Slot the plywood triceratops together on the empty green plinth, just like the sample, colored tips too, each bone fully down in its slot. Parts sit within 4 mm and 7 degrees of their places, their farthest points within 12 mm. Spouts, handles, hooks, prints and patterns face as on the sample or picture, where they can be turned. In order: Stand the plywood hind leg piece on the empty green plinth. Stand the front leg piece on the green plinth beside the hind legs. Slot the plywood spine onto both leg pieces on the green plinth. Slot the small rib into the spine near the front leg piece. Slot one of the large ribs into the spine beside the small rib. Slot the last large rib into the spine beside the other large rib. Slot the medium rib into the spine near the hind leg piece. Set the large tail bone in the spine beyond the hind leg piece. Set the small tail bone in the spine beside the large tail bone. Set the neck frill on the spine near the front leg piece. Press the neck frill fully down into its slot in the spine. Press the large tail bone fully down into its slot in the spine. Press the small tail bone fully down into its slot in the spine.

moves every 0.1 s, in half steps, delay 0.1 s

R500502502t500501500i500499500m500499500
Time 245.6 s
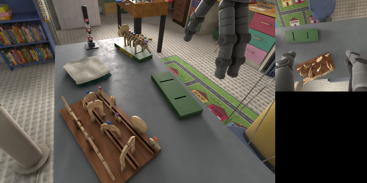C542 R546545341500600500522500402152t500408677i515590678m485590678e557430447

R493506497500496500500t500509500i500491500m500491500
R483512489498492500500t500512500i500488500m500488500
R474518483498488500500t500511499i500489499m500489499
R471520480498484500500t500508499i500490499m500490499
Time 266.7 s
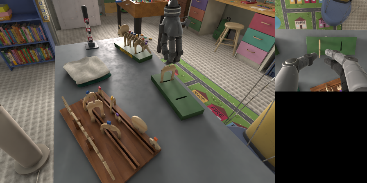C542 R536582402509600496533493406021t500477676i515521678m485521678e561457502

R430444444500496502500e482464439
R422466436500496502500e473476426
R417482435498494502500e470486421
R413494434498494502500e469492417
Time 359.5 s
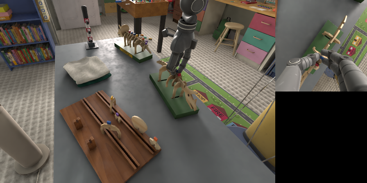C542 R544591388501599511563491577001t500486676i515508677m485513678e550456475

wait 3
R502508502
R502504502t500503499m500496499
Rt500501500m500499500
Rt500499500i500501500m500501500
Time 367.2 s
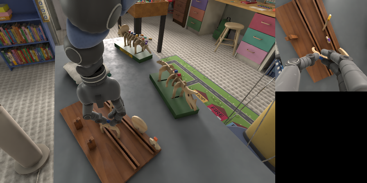C542 R481600329506600508597492523003t500484676i515508677m485511678e543479403

R530418532500492500500
R545418551500486500500t500503499e502420582
R557428561500484498500m500495498e505424591
R563440568500482498500e507430595
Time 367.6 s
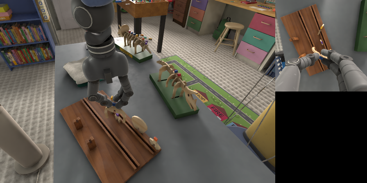C542 R489583338505600508595493531003t500484676i515508677m485511678e543464419

R566448573500480498500
R571454576501480496500
R571456578501480496500
R571460576500478498500e527434582
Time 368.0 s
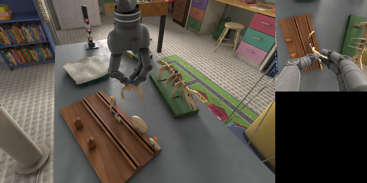C542 R503573353504600508589493544003t500484676i515508677m485511678e545453439

R571462576500478498500e536422576
R573464578501478496500e536434576
R574470580501478496500e531454583
R574476581501478496500e530466587
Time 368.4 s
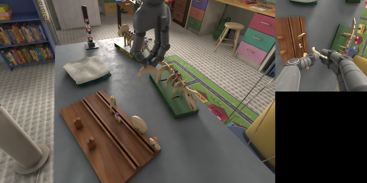C542 R517565368503600509581493558003t500484676i515508677m485511678e552440456

R574482581502478498500e532472587
R572492580502478498500e531480583
R569504577502480498500e528488578
R560516564501484496500e521498563
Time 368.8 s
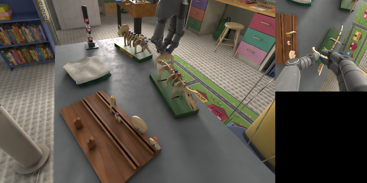C542 R532563385501600509571492570003t500484676i515508677m485511678e559436474

R549528550501486496500
R536542539502488498500
R528552533500490498500e492538528
R520560524500494498500e485548522
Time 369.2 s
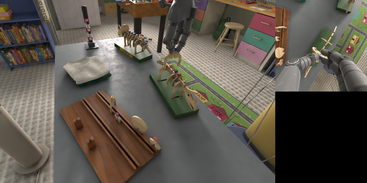C542 R540570393502600510565491576003t500484676i515508677m485511678e560440483

R514564515500496500500
R508560508
R503548503
R500530502
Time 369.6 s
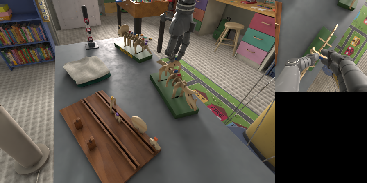C542 R542582396502599510563491577003t500484676i515508677m485511678e556448484

hold
hold
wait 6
R500504498
hold
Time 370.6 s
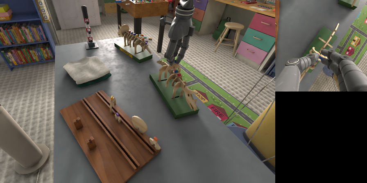C542 R542583396502600510563491577003t500484676i515508677m485511678e556449484

hold
hold
R500506498502500500500
R501510496504500501500
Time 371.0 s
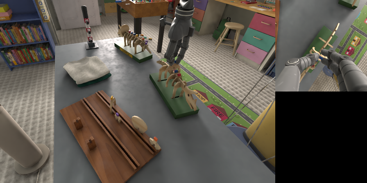C542 R542584395502599510563491577003t500484676i515508677m485511678e555449483

R501514496
R502516498502500502500
R500516502
R500516502
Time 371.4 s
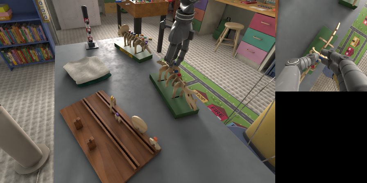C542 R542586395501599512563490577003t500484676i515508677m485511678e554450480

R500516502
R500516500
R500512500
hold
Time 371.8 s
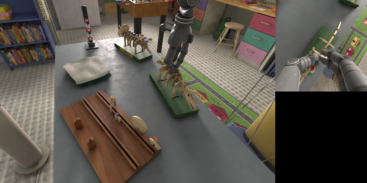C542 R542589395501599512563490577003t500484676i515508677m485511678e553452479

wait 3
R501504504
R501508506498500500500
R501512506
R503516503e500502498
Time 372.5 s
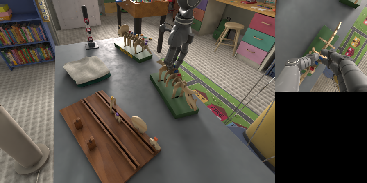C542 R542590395501599511563491577003t500483676i515508677m485510678e553453481

R502518502
R500518502
hold
hold
